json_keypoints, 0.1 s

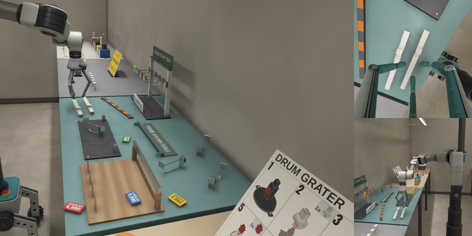R 478 -28 79, 0 -1 -100, -100 7 0, 46, tips 0 -30 199, 25 14 199, -26 14 200. Base. Camera 369 -1596 589, 38 85 -37, 92 -38 9
{"arm": {"points": [478.0, -27.0, 199.5, 510.5, -30.0, 79.4, 444.9, -25.4, 79.5], "thumb": [0.0, -29.7, 199.4], "index": [24.9, 14.3, 199.1], "middle": [-25.5, 14.4, 199.7]}, "base": [0.0, 0.0, 0.000]}

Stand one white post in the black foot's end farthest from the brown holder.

{"arm": {"points": [473.2, -26.4, 181.1, 505.6, -25.0, 61.0, 440.2, -29.1, 61.2], "thumb": [0.0, -29.7, 199.3], "index": [24.4, 14.2, 199.0], "middle": [-25.8, 14.4, 199.6]}, "base": [0.0, 0.2, 0.000]}
